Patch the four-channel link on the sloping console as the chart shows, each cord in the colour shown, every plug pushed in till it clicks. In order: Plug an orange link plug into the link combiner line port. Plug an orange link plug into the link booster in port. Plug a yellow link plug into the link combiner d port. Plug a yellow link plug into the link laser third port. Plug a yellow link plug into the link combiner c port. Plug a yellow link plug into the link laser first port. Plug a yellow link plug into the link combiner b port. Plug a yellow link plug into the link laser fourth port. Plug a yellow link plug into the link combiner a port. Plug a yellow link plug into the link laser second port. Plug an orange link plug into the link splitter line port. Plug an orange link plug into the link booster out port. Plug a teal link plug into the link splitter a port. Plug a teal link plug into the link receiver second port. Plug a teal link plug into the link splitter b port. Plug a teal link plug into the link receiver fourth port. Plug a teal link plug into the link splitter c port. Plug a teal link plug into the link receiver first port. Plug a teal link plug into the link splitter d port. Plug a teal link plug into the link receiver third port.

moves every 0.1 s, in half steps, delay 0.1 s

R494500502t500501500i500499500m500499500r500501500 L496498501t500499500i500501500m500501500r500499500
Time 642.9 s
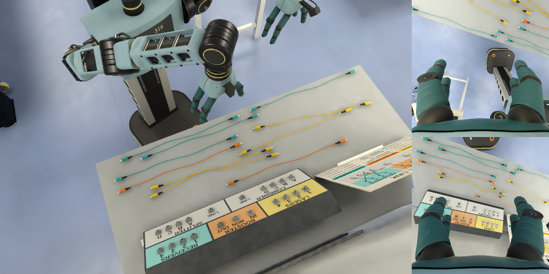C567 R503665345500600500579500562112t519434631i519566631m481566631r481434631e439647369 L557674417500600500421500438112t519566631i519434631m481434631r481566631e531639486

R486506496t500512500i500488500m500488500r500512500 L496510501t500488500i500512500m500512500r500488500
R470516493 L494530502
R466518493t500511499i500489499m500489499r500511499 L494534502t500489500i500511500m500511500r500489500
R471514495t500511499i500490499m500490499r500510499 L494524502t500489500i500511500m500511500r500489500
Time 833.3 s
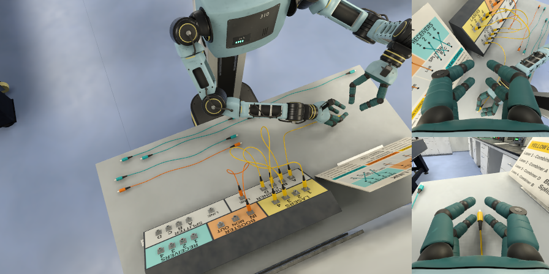C567 R629759383594532513513500401014t519485631i519515631m481515631r481485631e501738388 L612696359456570445422500562020t519518631i519482631m481482631r481518631e646708446

R499524503
R496518501
R496510501
hold
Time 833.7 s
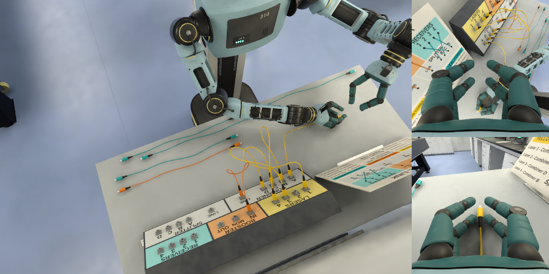C567 R629763384593532514515500401014t519485631i519515631m481515631r481485631e502738388 L612696359456570445422500562020t519518631i519482631m481482631r481518631e646708446

hold
hold
Rm500491499r500509499
Rm500484494r500516494
Rm500486494r500514494
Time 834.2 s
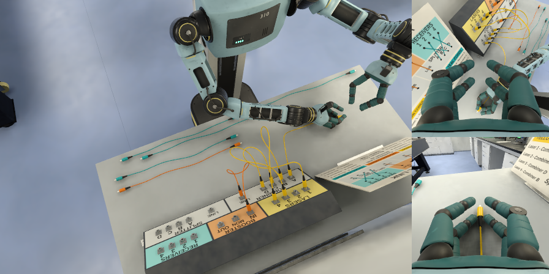C567 R629764383594532514515500401014t519485631i519515631m481512631r481488631e502738388 L612696359456570445422500562020t519518631i519482631m481482631r481518631e646708446

Rm499492495r499508495
Rm498492496r498508496
R496500501m498493496r498508496
Rm498493497r498507497
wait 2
R498480501
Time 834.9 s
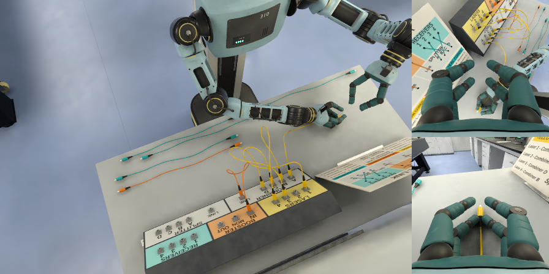C567 R629764383594532514515500401014t519485631i519515631m481510629r481490630e502738388 L612696359456570445422500562020t519518631i519482631m481482631r481518631e646708446

R495456504
R486414509501502502500
R472382518499508504500
R450364526501516508500
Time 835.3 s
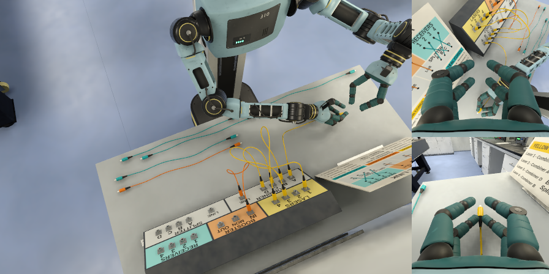C567 R628756384593533514515500401014t519485631i519515631m481510629r481490630e501737386 L612696359456570445422500562020t519518631i519482631m481482631r481518631e646708446

R429354533499524511500
R413356536500530513500
R405356537501534515500
R399360533501536516500e507494495
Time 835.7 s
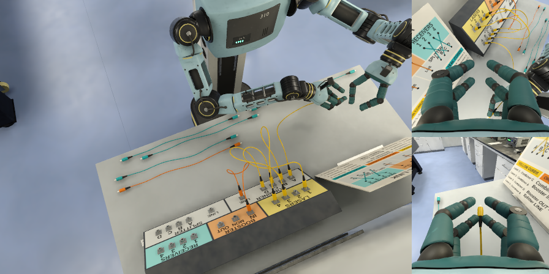C567 R617733390592539503503501400014t519485631i519515631m481510629r481490630e495739386 L612696359456570445422500562020t519518631i519482631m481482631r481518631e646708446

R394362524502540518500e524478485
R387372499505544520500e534464476
R383384468507550521500e538454470
R384404434510552522500e532450464
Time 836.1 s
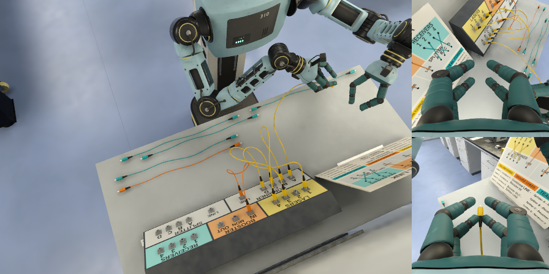C567 R600712391586548484481502402014t519485631i519515631m481510629r481490630e497737384 L612696359456570445422500562020t519518631i519482631m481482631r481518631e646708446

R389422407510554522500e521448463
R396442384512554521500e508452461
R404458370512552521500e492452458
R412472361512550521500e462438439
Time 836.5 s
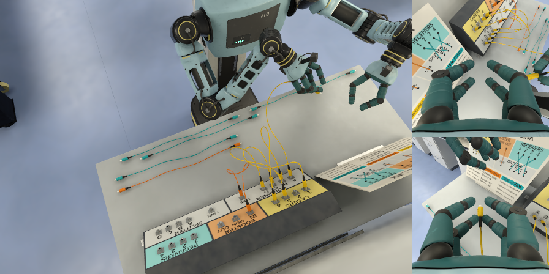C567 R583700376573559464453504412014t519485631i519515631m481510629r481490630e500730379 L612696359456570445422500562020t519518631i519482631m481482631r481518631e646708446

R415480354511550519500e431420424
R420486350513550519500e413402420
R422492347515550518500e406398431
R427500345517550518500e426412452
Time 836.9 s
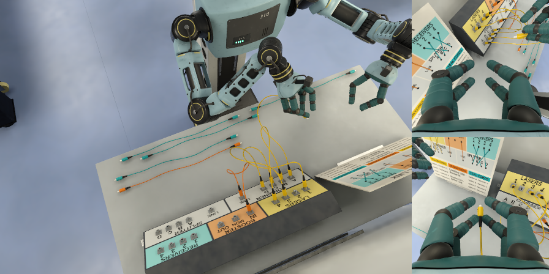C567 R569698352553569451430503428014t519485631i519515631m481510629r481490630e492719368 L612696359456570444422500562020t519518631i519482631m481482631r481518631e646708446

R437514344517548518500
R456540348519544519500
R478566357521538518500
R504592376522530516500
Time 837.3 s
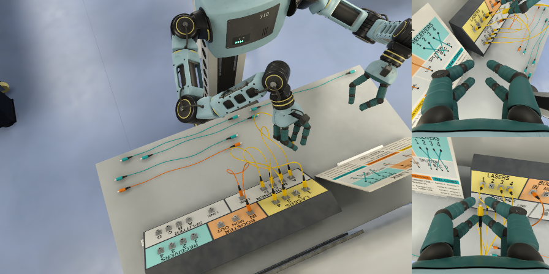C567 R561700329535578447415502447014t519485631i519515631m481510629r481490630e483707362 L612696359456570444422500562020t519518631i519482631m481482631r481518631e647708446

R519606396522524514500
R524596424518516511500
R522576446513510508500
R514546472508506504500
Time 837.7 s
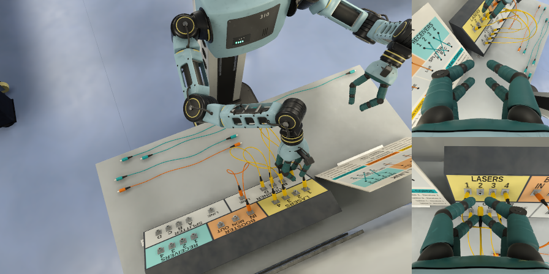C567 R562717309519587455408500461014t519485631i519515631m481510629r481490630e490705363 L612696359456571445422500562020t519518631i519482631m481482631r481518631e647708446

R507524489
hold
hold
hold
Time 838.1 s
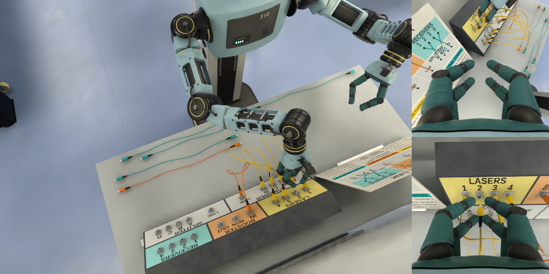C567 R564722307517589457407500463014t519485631i519515631m481510629r481490630e493705363 L612696359456570445422500562020t519518631i519482631m481482631r481518631e647708446

hold
hold
hold
hold
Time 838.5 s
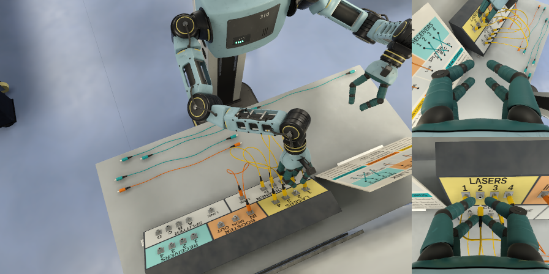C567 R564722307517589457407500463014t519485631i519515631m481510629r481490630e493705363 L612696359456570445422500562020t519518631i519482631m481482631r481518631e647708446

R501504496
R503508490500498500500
R506514485
R506514485497496499500
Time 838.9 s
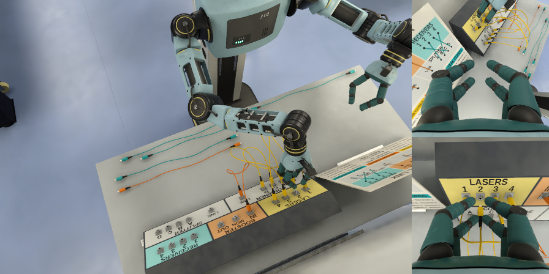C567 R564723306517589457407500463014t519485631i519515631m481510629r481490630e493705363 L612696359456570445422500562020t519518631i519482631m481482631r481518631e647708446

R506514485
R504514486
R502514487
R502512489
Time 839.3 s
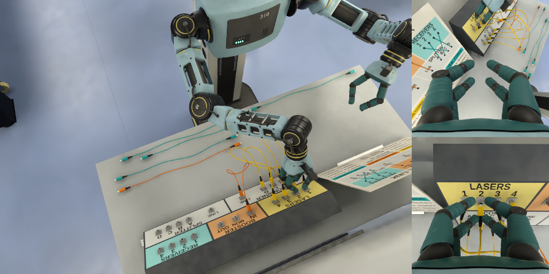C567 R566725303518588456408500461014t519485631i519515631m481510629r481490630e494705364 L612696359456570445422500562020t519518631i519482631m481482631r481518631e647708446

R504512488
R504514488
R504516486
R505518483
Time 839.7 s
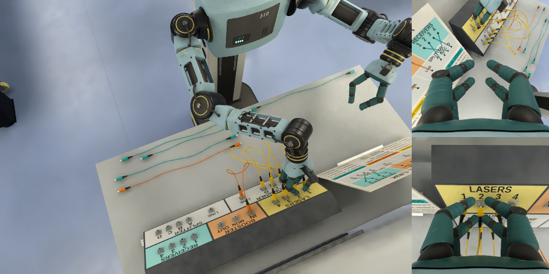C567 R566726302518588456408500461014t519485631i519515631m481509629r481490629e496705364 L612695360456570444422500562020t519518631i519482631m481482631r481518631e647708446

R503518484
R503518484m500495498
R502514489
Rm500494498
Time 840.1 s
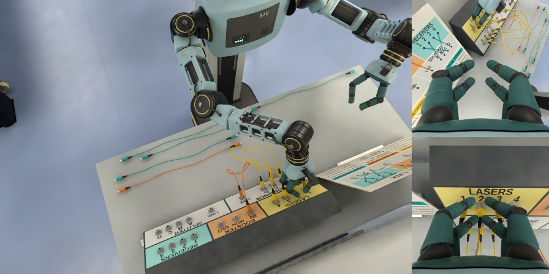C567 R567727300518588457408500461014t519485631i519515631m481509628r481490629e497704364 L612695360456570444422500562020t519518631i519482631m481482631r481518631e646708446

R497506497
R495500504
R494498506
hold
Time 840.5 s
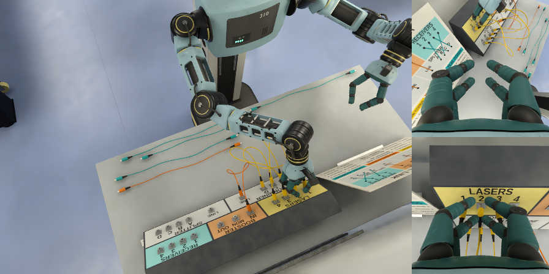C567 R567727300518588457408500461014t519485631i519515631m481509628r481490629e497705364 L612696359456570444422500562020t519518631i519482631m481482631r481518631e646708445

hold
hold
hold
hold
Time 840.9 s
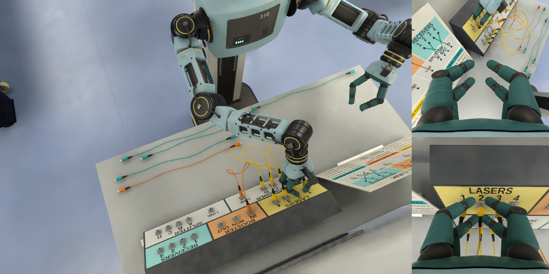C567 R566727301519588456408500461014t519485631i519515631m481510629r481490629e496705364 L612696359456570445422500562020t519518631i519482631m481482631r481518631e647708446

hold
Rm500497499r500503499
Rm500501500r500499500
Rt500497500i500503500m500502500r500498500
Rt500498500m500502500r500498500
hold
R499498503
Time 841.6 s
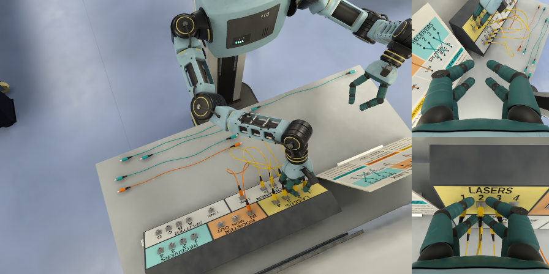C567 R566727301518588456408500461018t519483631i519517631m481512629r481488630e496706364 L612696359456570445422500562020t519518631i519482631m481482631r481518631e647708446

R493484511m500503501r500497501e496490495
R488462525m500504501r500496501
R478430548499496498500m500504502r500496501
R467400571495486498500m500504501
R460382592490476497500
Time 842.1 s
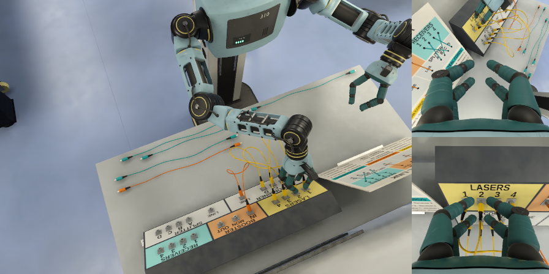C567 R565722304519588456408500461019t519483631i519518631m481515630r481484631e493705363 L612696359456570445422500562020t519518631i519482631m481482631r481518631e647708446

R457376608487464498500r500499500e447486487
R467398626486454496500r500499500e435474484
R484432643490442495500e428476487
R504476657494436494500e441500495
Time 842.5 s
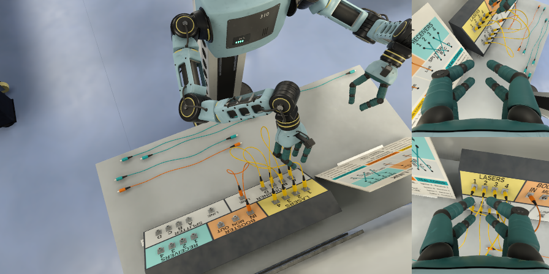C567 R560703320529584454416499446019t519483631i519518631m481518631r481483631e485703361 L612696359456570445422500562020t519518631i519482631m481482631r481518631e647708446

R519510665499432492500e463524504
R532534665503430490500
R539548662506430487500
R544558656507432483500
